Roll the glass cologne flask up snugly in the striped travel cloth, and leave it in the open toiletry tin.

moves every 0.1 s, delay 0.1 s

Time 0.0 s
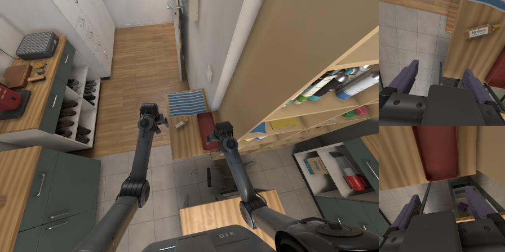C567 R542698308500600500598500518094e567652221 L452690329500600500598500518094e448640239

hold
B500500503
B500499511
B499498521
B499498531
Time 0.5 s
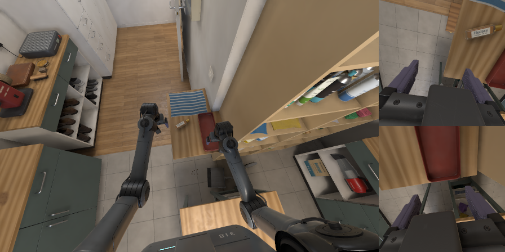C567 R542698308500600500598500518094e567652221 L452690329500600500598500519094e448640238

B499497541
B499497551
B499496558
B499495564
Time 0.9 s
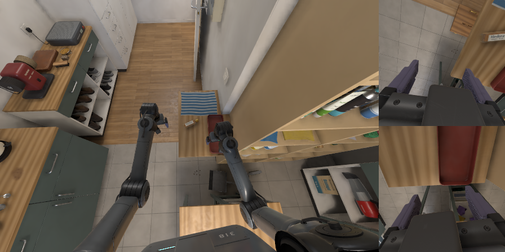C567 R542698308500600500598500518094e567652220 L452690329500600500598500519094e448640240

B499495570
B498495574
B498495577
B499495578
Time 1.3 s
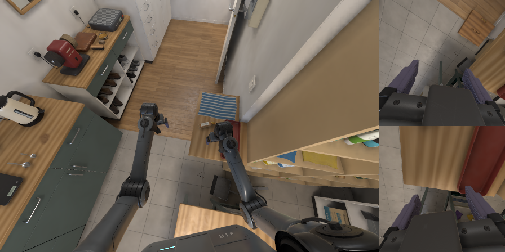C567 R542698308500600500598500518094e567652221 L452690329500600500598500519094e448640238

B499495577
B498494575
B498495573
B499495568
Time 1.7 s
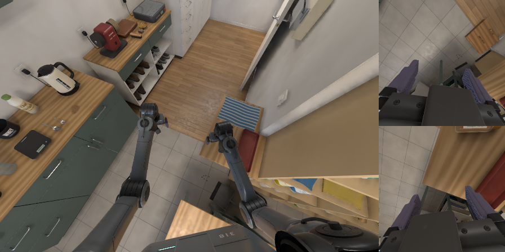C567 R542698308500600500598500518094e567652222 L452690329500600500598500518094e448640238

B499496562
B499496555
B499497547
B499497538
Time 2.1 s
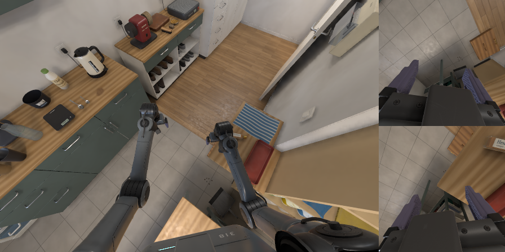C567 R542698308500600500598500518094e567652221 L452690329500600500598500518094e448640239

B499498528
B500499518
hold
hold
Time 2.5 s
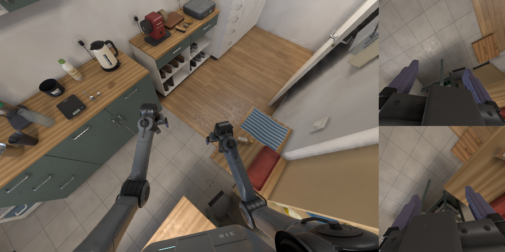C567 R542698308500600500598500518094e567652221 L452690329500600500598500518094e448640238

hold
hold
hold
R509498502501508499478
R519497505501517498500
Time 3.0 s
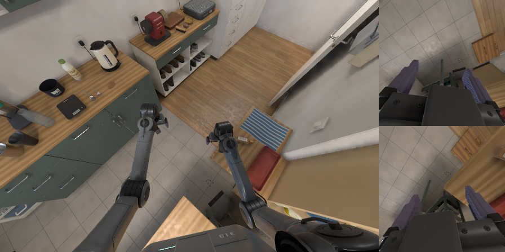C567 R542698308500600500599500517094e568652221 L452690329500600500598500519094e448640239

R528496508502524498500
R534494510503529498500
R538493510503532497500
R539493510502534497500
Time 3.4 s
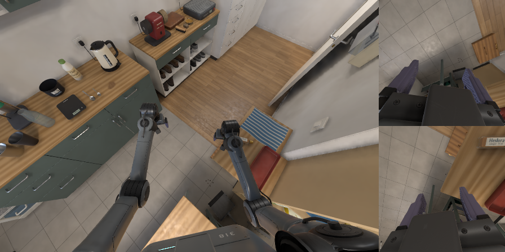C567 R555696312504600503597497477072e574652223 L452690329500600500598500518094e448640239

R539493510503534497500
R539493510503534496500
R539493509502534496500
R539493510503534497500
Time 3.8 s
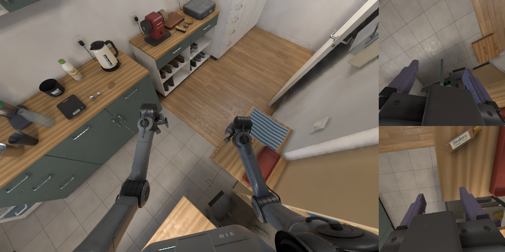C567 R573693316511599503572494431072e583650228 L452690329500600500598500518094e448640239

R539494510503534497500
R538494509502533497500
R538493509503533496500
R538493509503533496500
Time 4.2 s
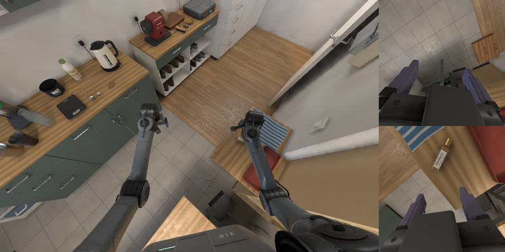C567 R590690320516599500528495404072e590647234 L452690329500600500598500519094e448640238

R536494508502532497500
R532494508502528497500
R525495506502522498500
R517497503502515499500
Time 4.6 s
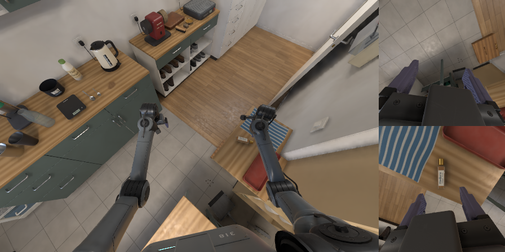C567 R606687324519598495478499402072e596644241 L452690329500600500598500518094e448640238

R508498502501507499500
R502500500
hold
hold
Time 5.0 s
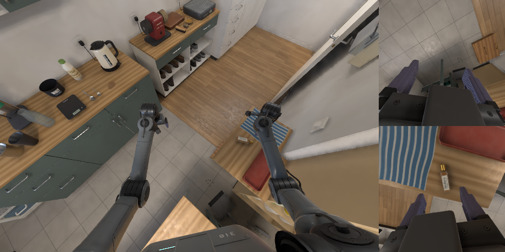C567 R608686325520598494472500404072e597643242 L452690329500600500598500518094e448640239

hold
R500503500 L500503500
R500508500e500508501 L500508500e500508500
R500514500e501515501 L500514500e500516500
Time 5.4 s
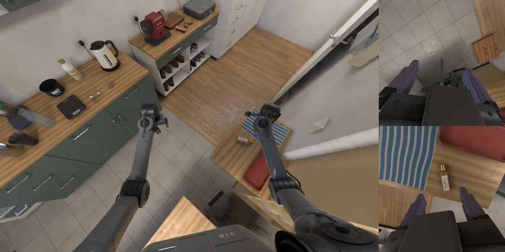C567 R608687325520598494472500404072e596642242 L452690329500600500598500518094e448639238

R500519500e501520500 L500519499e500520500
R500522500e499521500 L500522500e500520500
R500525500e497522500 L500526500e500521500
R500525500e498522500 L500525500e500521500
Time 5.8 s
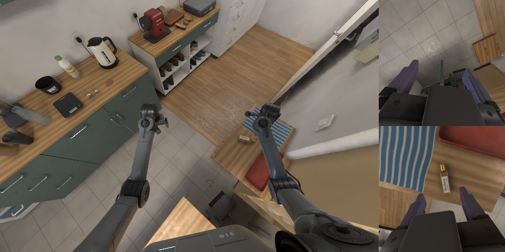C567 R608688325520598494472500404072e596643242 L452691329500600500598500519094e448640238

R500522500e500521500 L500521500e500521500
R500520500e500520500 L500519500e500521500
R500518500e501520500 L500518500e500520500
R500519500e501520500 L500520500e500520500
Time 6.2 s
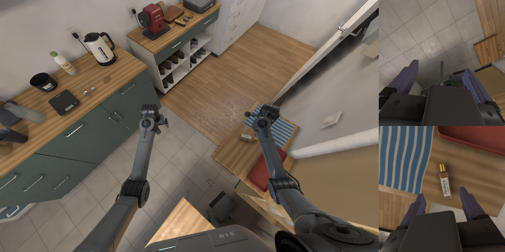C567 R608688325520598494472500404072e596642242 L452691329500600500598500519094e448639238

R500520500e500520500 L500521501e500520500
R500521500e499520500 L500521500e500520500
R500519500e500520500 L500518500e500520500
R501520500e500520500 L501520500e500520500
